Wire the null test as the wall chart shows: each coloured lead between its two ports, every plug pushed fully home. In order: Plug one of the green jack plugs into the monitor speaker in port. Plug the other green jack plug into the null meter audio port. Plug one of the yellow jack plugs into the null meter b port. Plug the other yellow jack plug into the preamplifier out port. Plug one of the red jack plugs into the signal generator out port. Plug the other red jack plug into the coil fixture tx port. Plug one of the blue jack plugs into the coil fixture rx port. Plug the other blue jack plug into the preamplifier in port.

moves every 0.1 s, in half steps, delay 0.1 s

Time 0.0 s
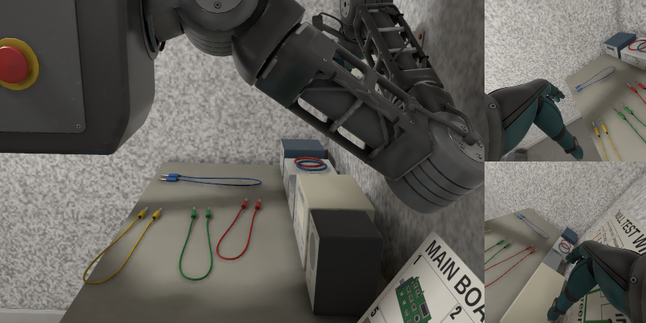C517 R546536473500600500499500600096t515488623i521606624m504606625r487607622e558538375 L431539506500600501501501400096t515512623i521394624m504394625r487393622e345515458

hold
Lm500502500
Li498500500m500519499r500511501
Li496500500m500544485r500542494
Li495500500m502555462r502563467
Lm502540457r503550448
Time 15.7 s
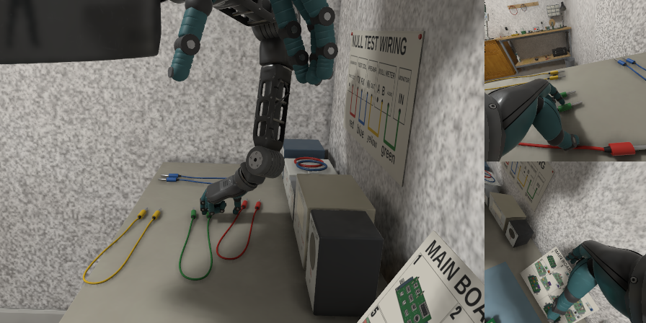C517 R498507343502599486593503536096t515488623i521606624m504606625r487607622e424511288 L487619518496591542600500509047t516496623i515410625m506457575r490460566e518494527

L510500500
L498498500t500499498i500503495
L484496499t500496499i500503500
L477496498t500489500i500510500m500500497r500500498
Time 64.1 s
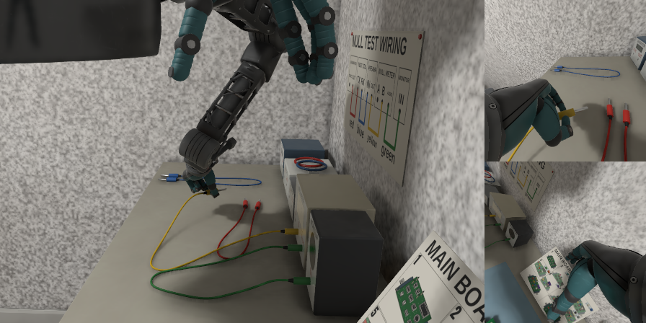C517 R498507343502599486593503536096t515488623i521606624m504606625r487607622e424511288 L485609519536591521550500413003t518467606i518443608m507456563r490458556e517499525

L610518510500550500500
L605522508500550500500
L597528508500548500500
L583530507500544498500
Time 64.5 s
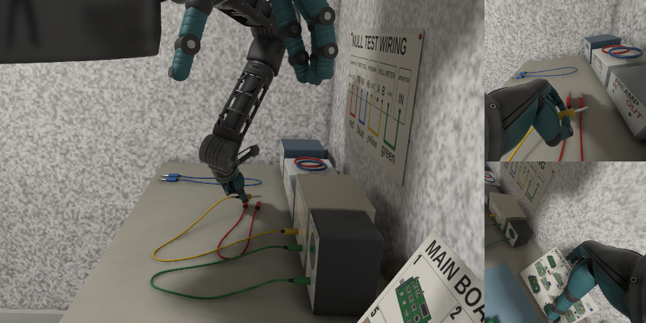C517 R498507343502599486593503536096t515488623i521606624m504606625r487607622e424511288 L507613520541591508517501401003t518467606i518443608m507456563r490458556e517496526

L564530504498536498500
L545524502498524500500
L529518501
L514510499
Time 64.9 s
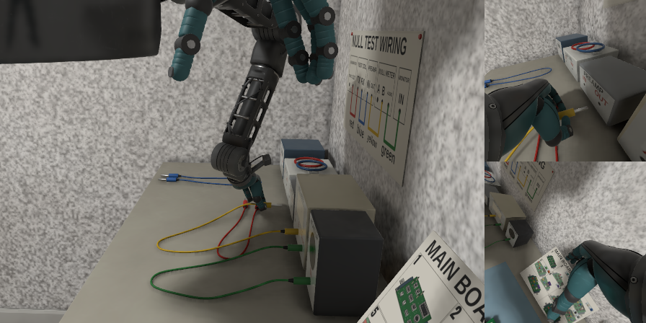C517 R498507343502599486593503536096t515488623i521606624m504606625r487607622e424511288 L517619520542591499499500400003t518467606i518443608m507456563r490458556e518497525

L504504501
hold
L500500500
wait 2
L504498499
L508496499500498500500
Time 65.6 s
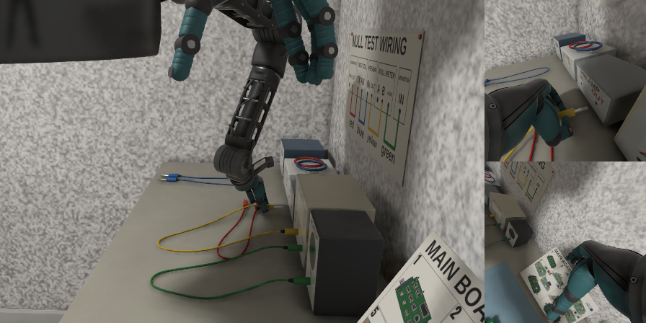C517 R498507343502599486593503536096t515488623i521606624m504606625r487607622e424511288 L518619520542591499499500400003t518467606i518443608m507456563r490458556e518497525

L514494497500496500500
L514496499500494500500
L514498499500494500500t500492495r500499499
L512498500
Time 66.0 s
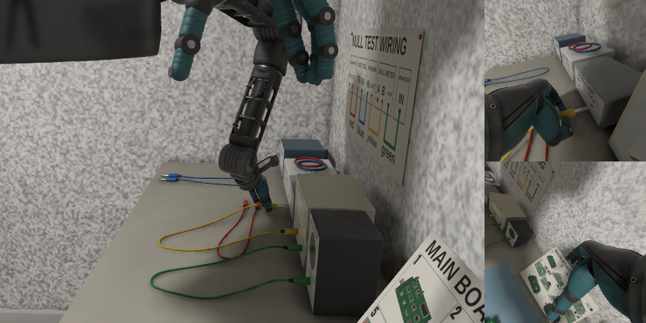C517 R498507343502599486593503536096t515488623i521606624m504606625r487607622e424511288 L521618520542591501503500400003t518467606i518443608m507456563r490458556e518496525

L510498500
L510500500
L512500500
L512500500
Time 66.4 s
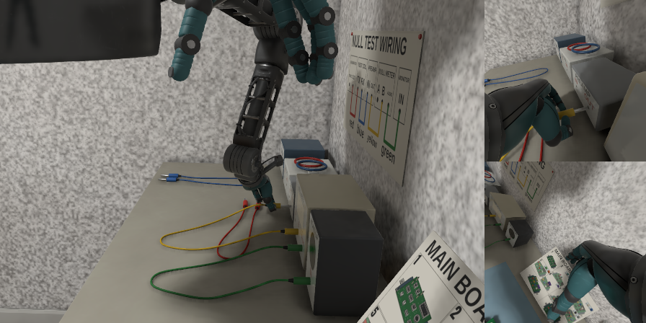C517 R498507343502599486593503536096t515488623i521606624m504606625r487607622e424511288 L523618520542591501503500400002t518466606i518442608m507456563r490457555e518495525

L508498500
L506498501
L504498499
L504498499
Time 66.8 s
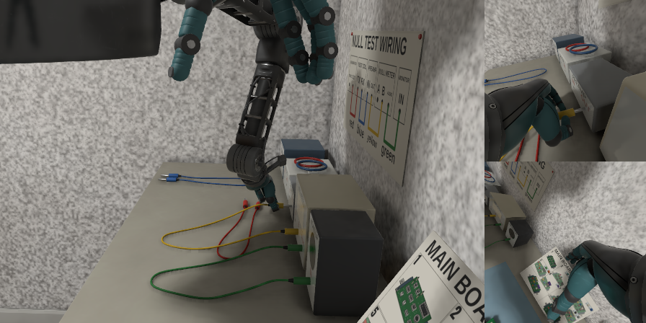C517 R498507343502599486593503536096t515488623i521606624m504606625r487607622e424511288 L524617520542591501503500400002t518466606i518442608m507456563r490457555e519494526

hold
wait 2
L502500500t502487493i503513492r500500501
L506500501t502483490i504517489
L510500500t502482490
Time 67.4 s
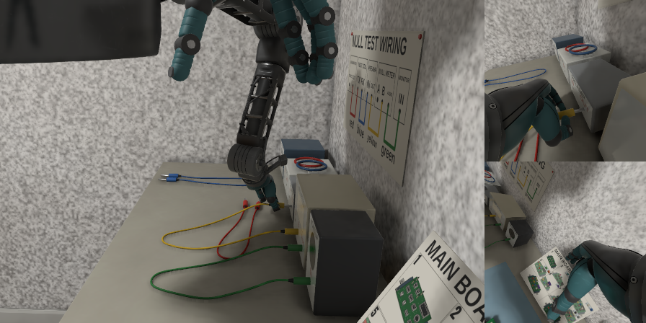C517 R498507343502599486593503536096t515488623i521606624m504606625r487607622e424511288 L525617520542591501503500400002t518466606i518443608m507456563r490457556e519494526

L512500500i504518489
L514500499
L516500499
L518498501
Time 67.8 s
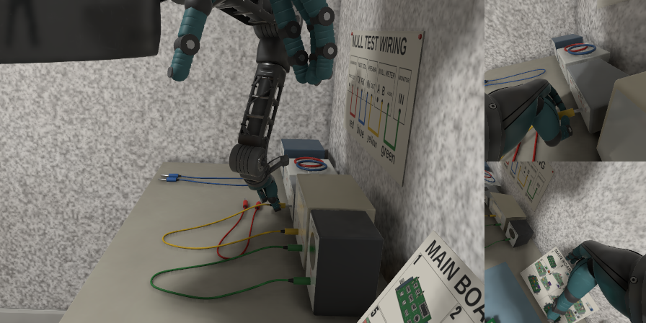C517 R498507343502599486593503536096t515488623i521606624m504606625r487607622e424511288 L526618520541591501503500400002t517466606i518443608m507456563r490457556e519494526

L518498499
L516500499
L520498500
L520498500500500498500
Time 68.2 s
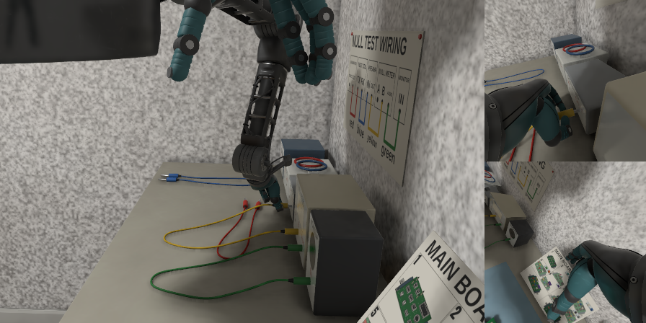C517 R498507343502599486593503536096t515488623i521606624m504606625r487607622e424511288 L528618520541591501503500400002t516466606i518443608m507456563r490457556e519494526

L524498499
L526498499
L528498499
L532498498501500496500
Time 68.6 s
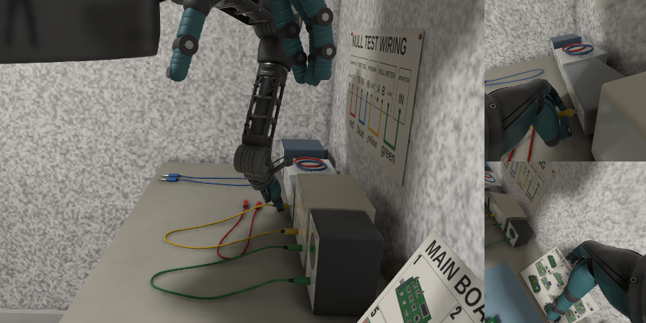C517 R498507343502599486593503536096t515488623i521606624m504606625r487607622e424511288 L528618520541591501503500400002t515466606i518443608m507456563r490457556e519493526

L535498500
L532498498
L526498499500500498500
L524498499
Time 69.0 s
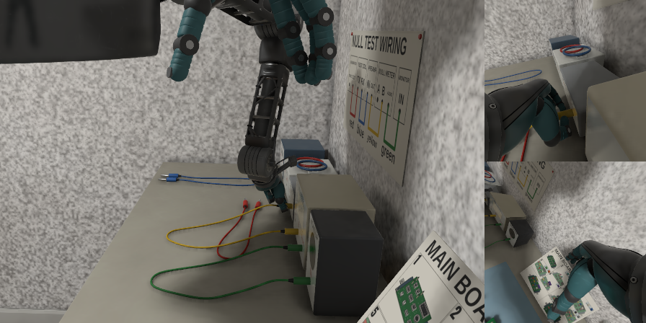C517 R498507343502599486593503536096t515488623i521606624m504606625r487607622e424511288 L531618520542591502504500400002t515466606i518443608m507456563r490457556e519494525

hold
L524498499
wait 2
L512498500t502491496i502510495
L500500500t501500500i500501500
L498500500t500502500i500498500
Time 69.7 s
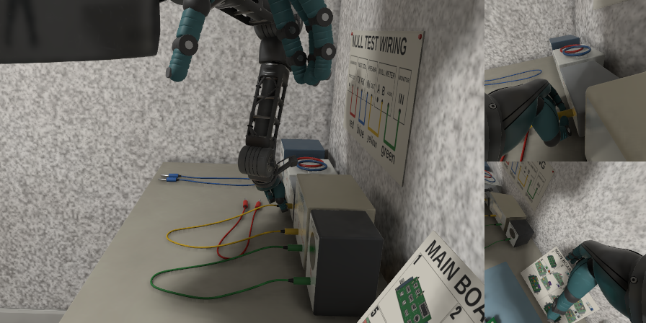C517 R498507343502599486593503536096t515488623i521606624m504606625r487607622e424511288 L531618520543590502504500400002t515466606i518442608m507456563r490457556e519494525

L500500500t500504500i500497499
L502498500t499507499i499491499m500501503r500501502
L500496500t501503500i500496500m500501505r500502504
L496494501t500511501i498488500m500500506r500501505
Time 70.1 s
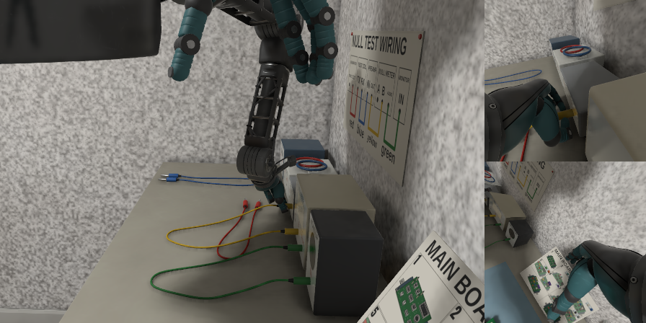C517 R498507343502599486593503536096t515488623i521606624m504606625r487607622e424511288 L531617520543590502504500400012t515472606i518435608m507457566r490458558e519494526

L492490500t499515508i497480510m500500506r500501505
L486486501t499518515i498480516m500500505r500501505
L480480500500498500500t500514514m500500504r500501504
L472476501500488500500i500496505
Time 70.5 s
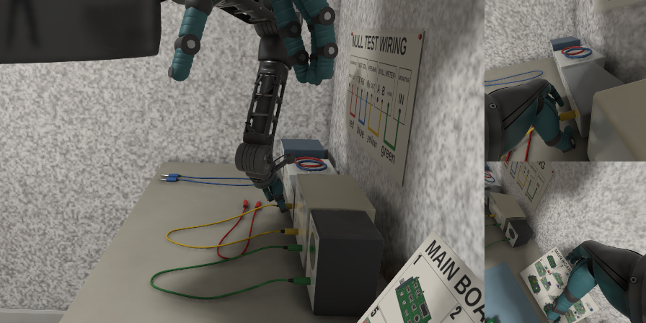C517 R498507343502599486593503536096t515488623i521606624m504606625r487607622e424511288 L528614520543590502504500400041t515491620i515413623m507457573r490459565e518492527

L468472502500474500500i500498501
L464474501500456500500t500501501
L462476501500446500500t500502501
L460480504500440500500
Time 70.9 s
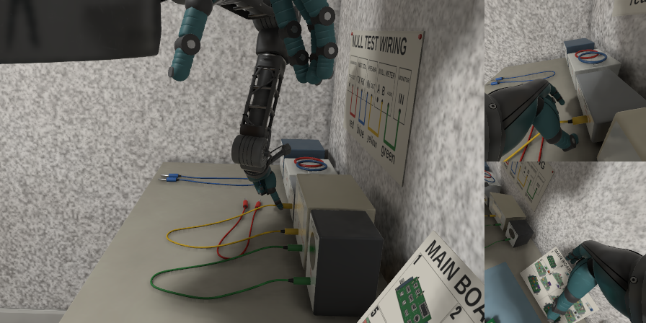C517 R498507343502599486593503536096t515488623i521606624m504606625r487607622e424511288 L521610521542590511526500403045t515494623i515411624m507456574r490460566e518489528

L458482506500440500500
L458488506500440500500
L459492508500440500500
L459496512500440500500
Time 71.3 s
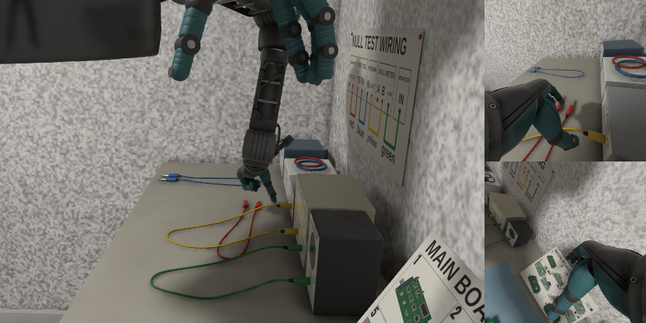C517 R498507343502599486593503536096t515488623i521606624m504606625r487607622e424511288 L511606523532590529568499426047t515496624i515411624m507456574r490460566e517486529

L458500512500440500500
L458506512500440500500
L461510511500440500500
L474516511500440500500
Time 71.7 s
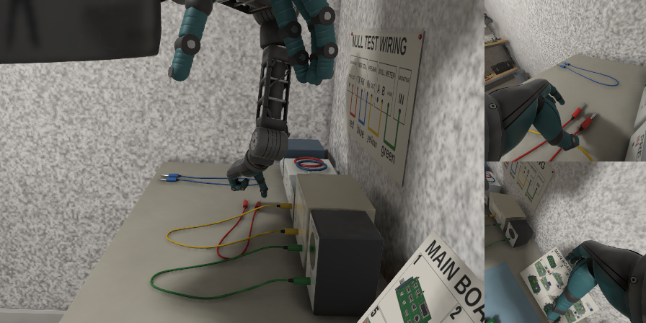C517 R498507343502599486593503536096t515488623i521606624m504606625r487607622e424511288 L503607525520590538590499456047t515496624i515411624m507456574r490460566e517484529

L481518508498442500500
L491518504498452500500
L496514503500464500500
L500510500500480500500
